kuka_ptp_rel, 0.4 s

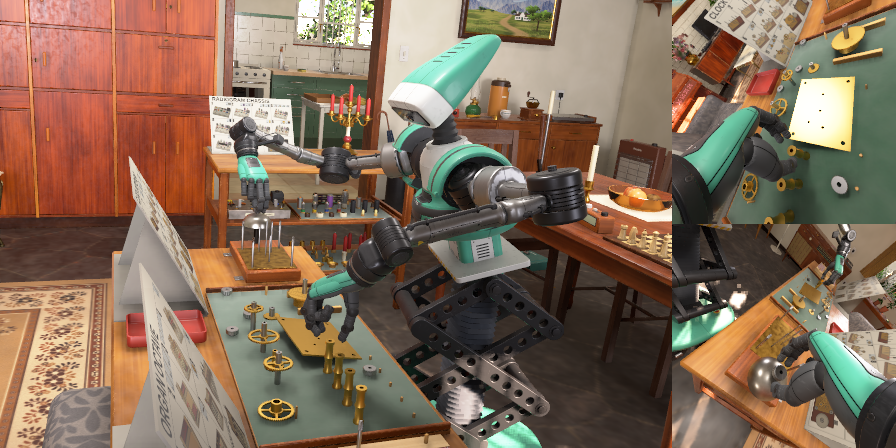R joints 84 38 -47 78 102 -102 -68, 559 -164 135, -1 0 -100, -32 95 1, 33, tips 15 23 124, 24 71 125, 6 71 125, -10 40 66, -22 40 60. L joints 64 110 -62 98 134 -53 -60, 433 517 89, 1 0 -100, -82 58 -1, 31, tips 15 -24 124, 23 -70 125, 6 -70 125, -10 -40 66, -21 -39 60. Torso joints 131. Base. Camera 594 1579 595, -14 -95 -27, -99 12 8

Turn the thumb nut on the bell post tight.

R: PTP_REL {A1 -0.24, A2 0.10, A3 0.02, A4 0.17, A5 -0.11, A6 0.27, A7 0.13}
R: GRIP(24.8)
R: SET_thumb({thumb_x 0.0, thumb_y 4.1, thumb_z 0.0})
R: SET_index({index_x 0.0, index_y -4.8, index_z 0.0})
R: SET_middle({middle_x 0.0, middle_y -4.8, middle_z 0.0})
L: GRIP(31.3)
